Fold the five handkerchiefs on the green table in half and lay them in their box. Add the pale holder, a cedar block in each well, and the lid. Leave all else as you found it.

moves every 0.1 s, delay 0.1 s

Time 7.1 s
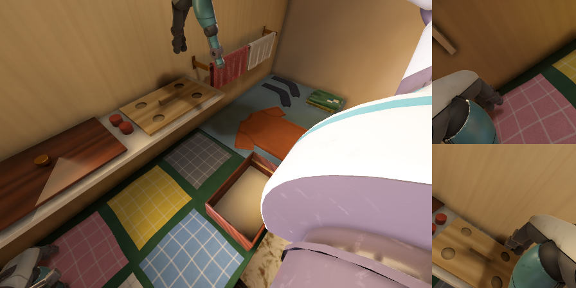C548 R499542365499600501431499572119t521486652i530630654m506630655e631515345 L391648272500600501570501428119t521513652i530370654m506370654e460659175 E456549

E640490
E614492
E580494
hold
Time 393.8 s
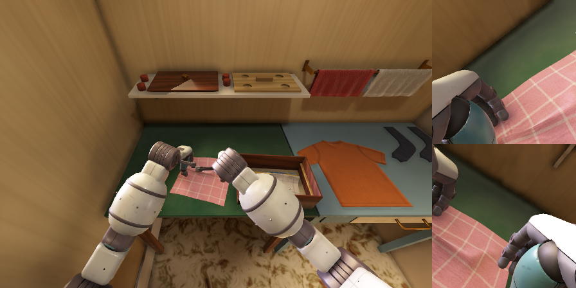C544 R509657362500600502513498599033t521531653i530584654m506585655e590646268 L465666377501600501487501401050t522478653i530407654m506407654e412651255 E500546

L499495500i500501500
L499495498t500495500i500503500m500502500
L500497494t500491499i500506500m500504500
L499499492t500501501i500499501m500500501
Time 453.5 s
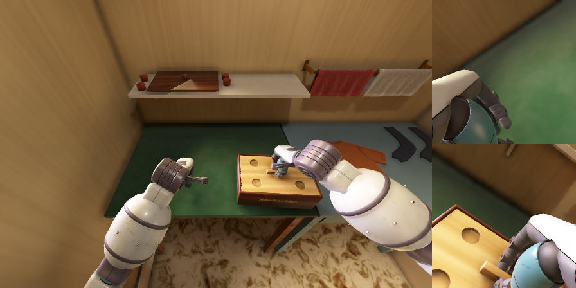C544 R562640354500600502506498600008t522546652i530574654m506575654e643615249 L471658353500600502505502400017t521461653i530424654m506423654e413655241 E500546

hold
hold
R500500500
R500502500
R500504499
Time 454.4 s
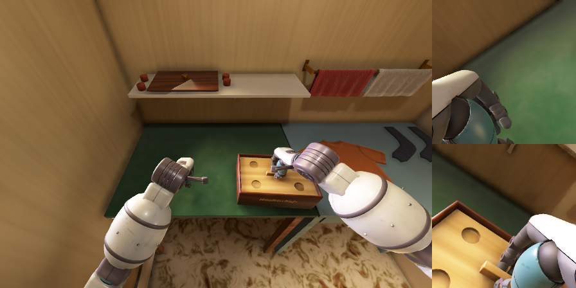C544 R563643354500600502506498600008t522546652i530574654m506575654e643616248 L471658353500600502505502400017t521461653i530424654m506423654e413655241 E500546

R500505500
R500504500
R500504500
hold
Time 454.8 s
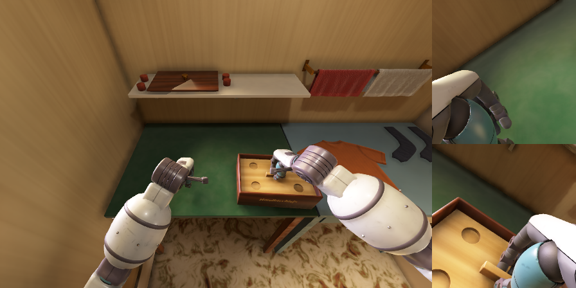C544 R563646354500600502506498600008t522546652i530574654m506575654e643617247 L471658353500600502505502400017t521461653i530424654m506423654e413655241 E500546

hold
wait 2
R500501500
hold
hold
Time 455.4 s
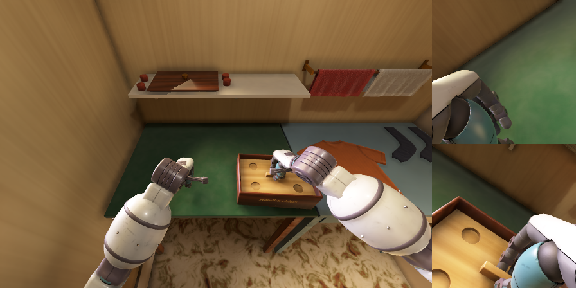C544 R563646354500600502506497600008t522546652i530574654m506575654e643617247 L471658353500600502505502400017t521461653i530424654m506423654e413655241 E500546

hold
R499500500
R499501500
hold
hold
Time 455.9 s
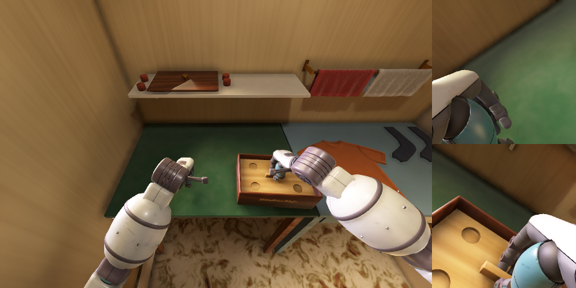C544 R562647354500600503506497600008t522546652i530574654m506575654e642617247 L471658353500600502505502400017t521461653i530424654m506423654e413655241 E500546

R500501499t501511497i500492498m500496499
Rt500499500i500499500m500499500
Ri500501500m500501500
R500501500
Rt500500499i500501500m500501500
Rt500499500i500501500m500501500
Rt500495500i500505500m500505500
Rt500488501i500510500m500510500
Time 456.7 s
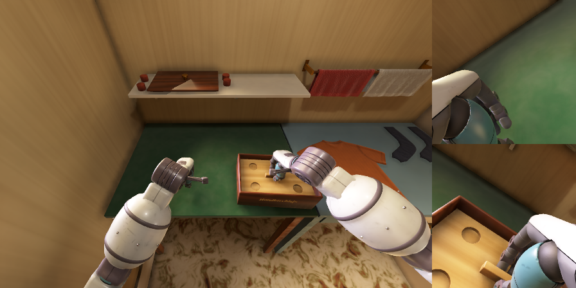C544 R562647354500600502506497600012t521543652i530576654m506576654e642617247 L471658353500600502505502400017t521461653i530424654m506423654e413655241 E500546

Rt500482500i500512500m500511500
Rt500478500i500512500m500511500
Rt500478499i500510500m500509500
Rt500482499i500505500
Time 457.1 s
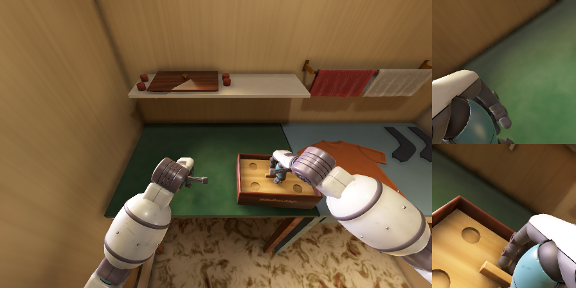C544 R562647354500600502506498600040t522528652i530589654m506588654e642617247 L471658353500600502505502400017t521461653i530424654m506423654e413655241 E500546

Rt500489500
Rt500497501
Rt500514500i500495499m500497499
Rt501526498i500489498m500494498
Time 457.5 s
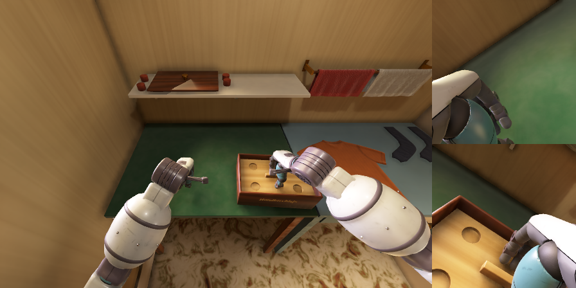C544 R562647353500600502506498600062t521511652i530594654m506594654e642617247 L471658353500600502505502400017t521461653i530424654m506423654e413655241 E500546

Rt502532496i500485497m500491498
Rt501521497i500490498m500495499
Rt499488502i500510502m500505502
hold
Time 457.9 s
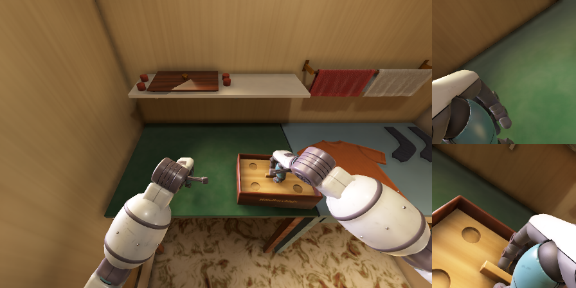C544 R562647353500600502506498600021t523541650i530580652m506586652e642617247 L471658353500600502505502400017t521461653i530424654m506423654e413655241 E500546

Rt499483503
Rt500492501
Rt500495501m500501500
hold
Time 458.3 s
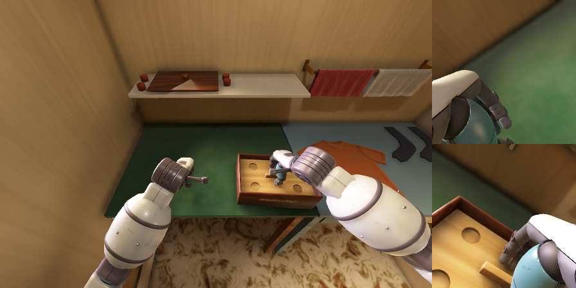C544 R562647354500600502506498600049t521523653i530593654m506593655e642617247 L471658353500600502505502400017t521461653i530424654m506423654e413655241 E500546

hold
Rt500497500
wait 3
R500492500
R500482500t500499500
R500470501t500501500
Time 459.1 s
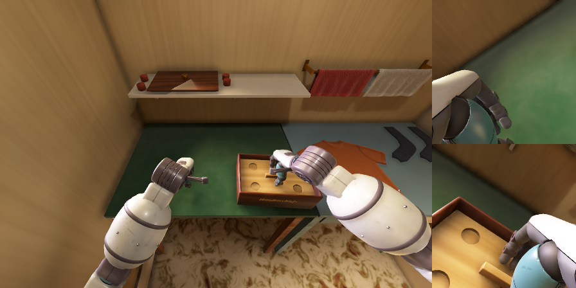C544 R562645354500600502506498600053t521520653i530593654m506594655e642617247 L471658353500600502505502400017t521461653i530424654m506423654e413655241 E500546

R499464503500501500500t500502500
R497458506e498492525
R495456510500502500500e494493532
R492456516500502500500e488495539
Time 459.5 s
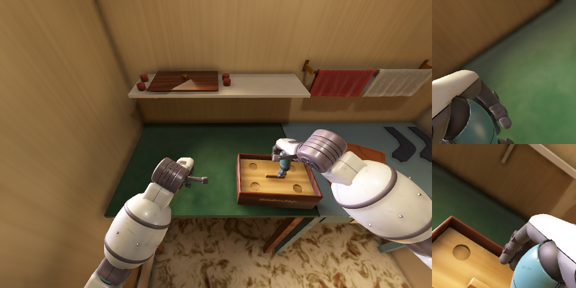C544 R562630355500600503507497600051t521521653i530593654m506594655e642615254 L471658353500600502505502400017t521461653i530424654m506423654e413655241 E500546

R488457520499502500500e481497544
R486457523499503500500e477496548 L500500500
R484458525500504500500
R484461525500504499500
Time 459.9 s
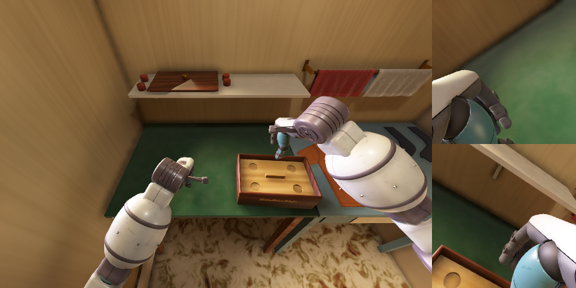C544 R557612363500600502511498599051t521522653i530593654m506594655e636613270 L471658353500600502505502400017t521461653i530424654m506423654e413655241 E500546

R484461526500503499500
R484461526500504500500e481477547
R483461526500504500500e493459545
R483460528501505500500e501445543
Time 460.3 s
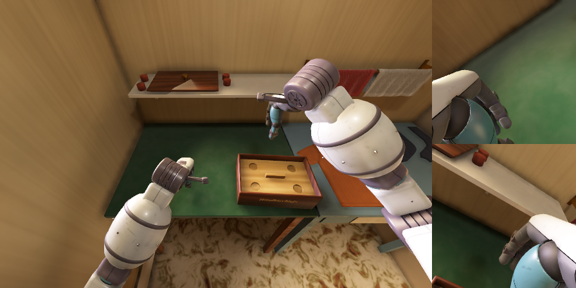C544 R550596373500600502517498599051t521522653i530593654m506594655e626608290 L471658353500600502505502400017t521461653i530424654m506423654e413655241 E500546

R483461529501506500500e500440541
R482466530500506500500e497441537
R481469532500506500500e494442534
R480474534501506501500e490447530
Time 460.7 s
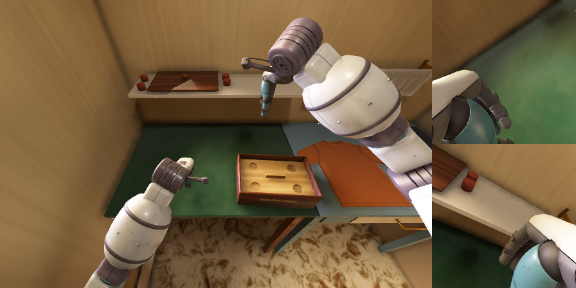C544 R543582385501600502524498597051t521522653i530593654m506594655e625585307 L471658353500600502505502400017t521461653i530424654m506423654e413655241 E500546

R480480535501507501500e485456527
R479484537501507501500e475470526
R477486538501507500500e467481526
R475490540500506500500e462488526
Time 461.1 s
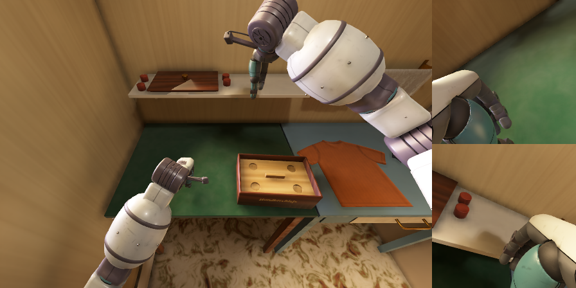C544 R535573400501600502534498594051t521522653i530593654m506594655e619567319 L471658353500600502505502400017t521461653i530424654m506423654e413655241 E500546

R475491542501507500500e460488525
R476492544501507500500e459488523
R476494544501507500500e458488521
R478497544501506500500e458488519
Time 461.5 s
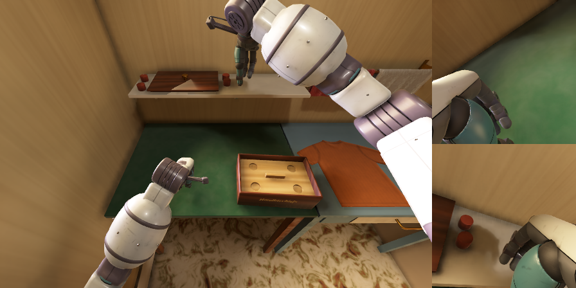C544 R525569417501600501543498590051t521522653i530593654m506594655e603561329 L471658353500600502505502400017t521461653i530424654m506423654e413655241 E500546

R479500544501506500500e458489517
R481503545502506500500e459490514
R483508544502506500500e460491512
R485511542502505500500
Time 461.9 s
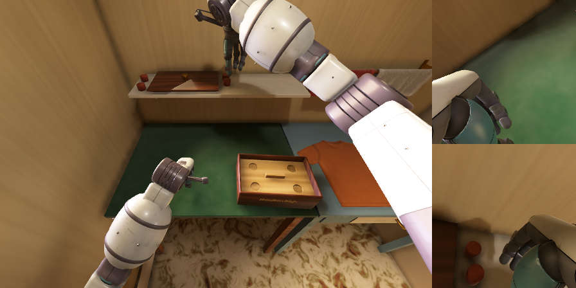C544 R517569435501600501551499586051t521522653i530593654m506594655e585555336 L471658353500600502505502400017t521461653i530424654m506423654e413655241 E500546

R487513538501504500500
R489512531501503500500
R492510524502502500500
R496508513502501500500
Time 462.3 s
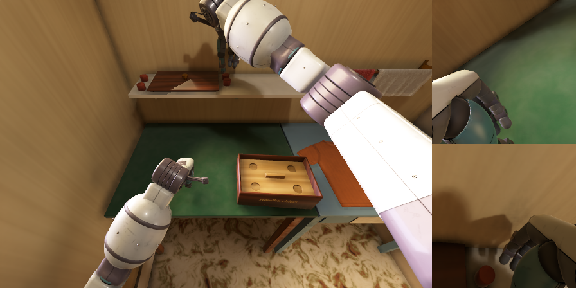C544 R512572449501600501556499583051t521522653i530593654m506594655e569551340 L471658353500600502505502400017t521461653i530424654m506423654e413655241 E500546

hold
hold
hold
hold
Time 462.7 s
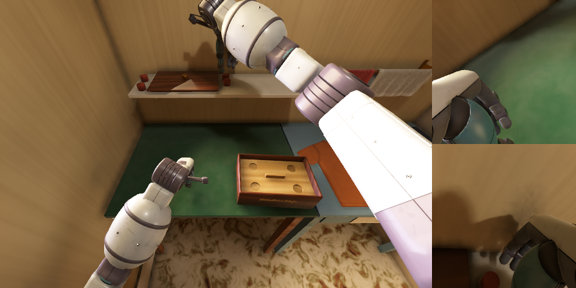C544 R512574451501600502556497583051t521522653i530593654m506594655e566551341 L471658353500600502505502400017t521461653i530424654m506423654e413655241 E500546

R499501500
hold
R499501501
R499501501
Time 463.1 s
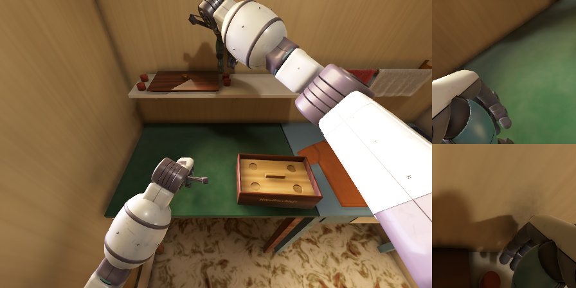C544 R512574451501600503556497583051t521522653i530593654m506594655e566551340 L471658353500600502505502400017t521461653i530424654m506423654e413655241 E500546

hold
hold
hold
R498504501
R497508503499500500500
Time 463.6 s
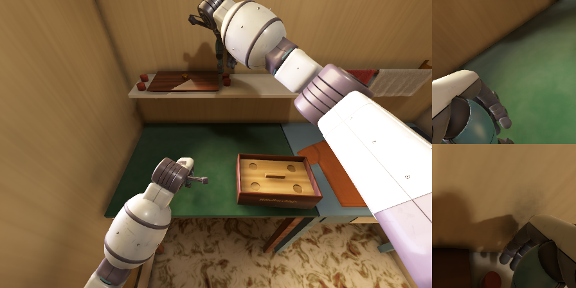C544 R511574451501600503556497583051t521522653i530593654m506594655e566551340 L471658353500600502505502400017t521461653i530424654m506423654e413655241 E500546

R496512503
R498511503
R499511501
R500510501
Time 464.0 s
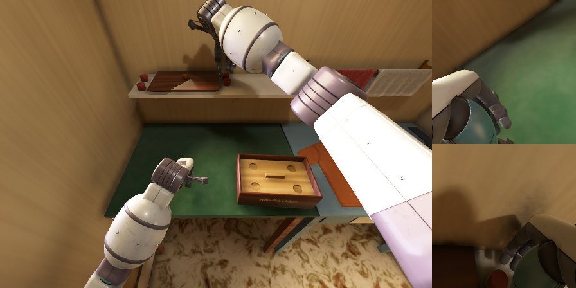C544 R510579452501600501556498583051t521522653i530593654m506594655e564553340 L471658353500600502505502400017t521461653i530424654m506423654e413655241 E500546

R500511500
R500511500
R500508500
R500503500
